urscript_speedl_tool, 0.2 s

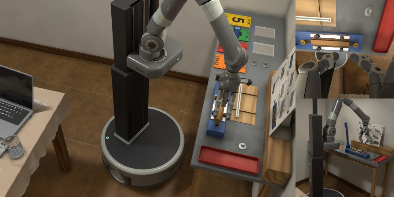R 408 1291 1183, -1 100 0, -25 0 -97, 29, tips 0 -28 176, 30 125 157, 0 25 178, -30 125 157. Base. Camera 1495, 2 74 67, 100 -2 0

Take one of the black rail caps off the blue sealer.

speedl(in_tool([0.080, -0.046, 0.204, 0.00, 0.01, -0.69]), a=5)
rq_move(205)
set_thumb([0.000, 0.000, 0.000])
set_index([0.000, 0.000, 0.000])
set_middle([0.000, 0.000, 0.000])
set_ring([0.000, 0.000, 0.000])
set_base([0.000, 0.000, 0.00])
